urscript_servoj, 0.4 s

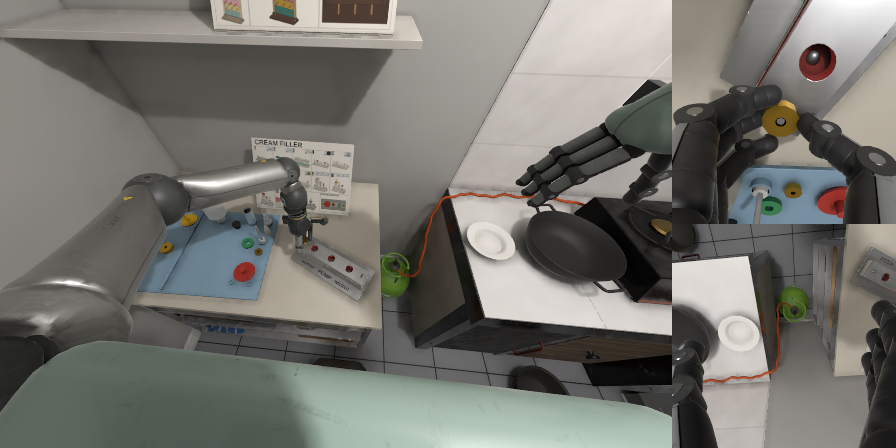R joints 170 46 -146 116 -84 46 46, 409 -344 1360, 0 0 -100, 0 100 0, 126, tips 0 -75 145, 23 74 147, 0 74 147, -23 74 147. L joints 71 28 -93 75 -74 -13 136, 563 173 904, 0 0 -100, -100 -1 0, 24, tips 0 19 143, 23 -11 144, 0 -23 147, -23 -11 144. Torso joints 885. Base. Camera 128 6 1604, 60 6 -80, 10 -99 0
servoj([2.9692, 0.8042, -2.5517, 2.0230, -1.4650, 0.8096, 0.8031]) # right
rq_move(0) # right
set_thumb([0.000, -0.075, 0.145]) # right
set_index([0.023, 0.074, 0.147]) # right
set_middle([0.000, 0.074, 0.147]) # right
set_ring([-0.023, 0.074, 0.147]) # right
servoj([1.2425, 0.4834, -1.6181, 1.3051, -1.3001, -0.2288, 2.3771]) # left
rq_move(207) # left
set_thumb([0.000, 0.019, 0.143]) # left
set_index([0.023, -0.011, 0.144]) # left
set_middle([0.000, -0.023, 0.147]) # left
set_ring([-0.023, -0.011, 0.144]) # left
set_torso([0.885])
set_base([0.000, 0.000, 0.0000])

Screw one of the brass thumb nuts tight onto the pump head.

servoj([1.3418, 0.4716, -1.7974, 1.3325, -1.2040, -0.1285, 1.4735]) # left
rq_move(236) # left
set_thumb([0.000, 0.014, 0.143]) # left
set_index([0.023, -0.015, 0.145]) # left
set_middle([0.000, -0.014, 0.145]) # left
set_ring([-0.023, -0.014, 0.145]) # left
set_base([0.000, 0.000, -0.0003])
